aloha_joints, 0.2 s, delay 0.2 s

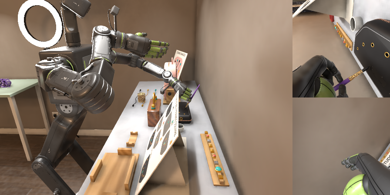R joints 86 37 -50 142 -135 88 -8, 412 -19 508, 45 89 -2, 82 -43 -38, 96, tips 15 -12 123, 21 106 124, 4 106 125, -13 107 122, -28 104 102. L joints 53 68 -74 93 130 -15 -126, 571 304 118, 82 3 -57, -6 100 -3, 0, tips 18 -35 106, 19 -54 108, 7 -45 63, -10 -43 56, -22 -42 51. Torso joints 456. Base. Camera 557 -863 577, -21 91 -35, 98 21 -5
[0.925, 1.181, -1.296, 1.624, 2.265, -0.267, -2.195, 0.00, 0.018, -0.035, 0.106, 0.019, -0.054, 0.108, 0.007, -0.045, 0.063, -0.010, -0.043, 0.056, -0.022, -0.042, 0.051, 1.498, 0.654, -0.880, 2.477, -2.359, 1.543, -0.142, 1.00, 0.015, -0.012, 0.123, 0.021, 0.106, 0.124, 0.004, 0.106, 0.125, -0.013, 0.107, 0.122, -0.028, 0.104, 0.102, 0.456, 0.000, 0.000, 0.000]

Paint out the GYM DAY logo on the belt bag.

[0.899, 1.186, -1.262, 1.614, 2.281, -0.286, -2.220, 0.00, 0.019, -0.040, 0.104, 0.020, -0.048, 0.104, 0.007, -0.045, 0.063, -0.011, -0.042, 0.057, -0.022, -0.042, 0.051, 1.497, 0.655, -0.880, 2.477, -2.359, 1.542, -0.143, 1.00, 0.015, -0.012, 0.123, 0.021, 0.106, 0.124, 0.004, 0.106, 0.125, -0.013, 0.107, 0.122, -0.028, 0.104, 0.102, 0.456, 0.000, 0.000, 0.000]
